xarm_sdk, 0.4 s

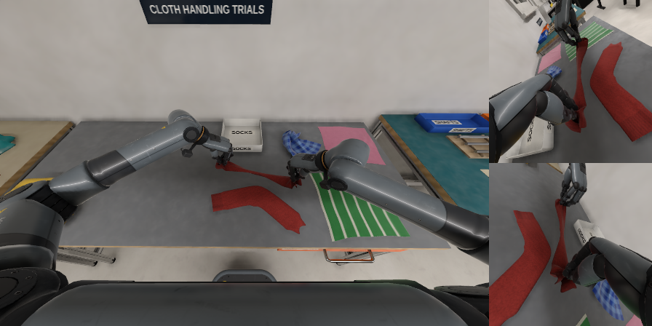R 454 -186 944, -1 -1 -100, 70 71 -1, 0, tips 13 46 122, 23 45 123, 6 56 127, -13 47 121. L 530 84 946, 0 1 -100, -21 98 0, 0, tips 14 -39 124, 24 -51 125, 6 -53 125, -13 -48 121. Base. Head 0 52. Camera 125 0 1456, 62 0 -79, 0 -100 0
right.set_servo_cartesian([453.7, -186.0, 943.7, -179.2, -0.1, 135.4])
right.set_gripper_position(0)
right.move_thumb(12.9, 46.3, 122.0)
right.move_index(23.3, 45.0, 123.0)
right.move_middle(5.6, 55.7, 126.6)
right.move_ring(-12.6, 47.3, 121.2)
left.set_servo_cartesian([530.4, 84.1, 946.4, 179.7, 0.3, -167.8])
left.set_gripper_position(0)
left.move_thumb(14.2, -39.1, 124.1)
left.move_index(23.8, -50.5, 125.0)
left.move_middle(5.6, -53.1, 125.2)
left.move_ring(-12.6, -47.8, 121.1)
base.move(0.0, 0.0, 0.0)
head.move(-0.1, 52.0)

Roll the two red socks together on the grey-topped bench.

right.set_servo_cartesian([436.2, -184.9, 933.6, -179.9, -0.1, 135.4])
right.move_thumb(22.0, 78.7, 103.6)
right.move_index(21.8, 28.4, 114.1)
right.move_middle(5.6, 40.7, 119.0)
right.move_ring(-12.1, 47.3, 121.2)
left.set_servo_cartesian([513.1, 84.9, 935.2, 179.7, 0.3, -167.8])
left.move_thumb(22.0, -77.9, 103.6)
left.move_index(21.8, -28.2, 114.2)
left.move_middle(5.6, -40.0, 118.2)
left.move_ring(-13.1, -48.2, 121.0)
head.move(0.0, 52.0)
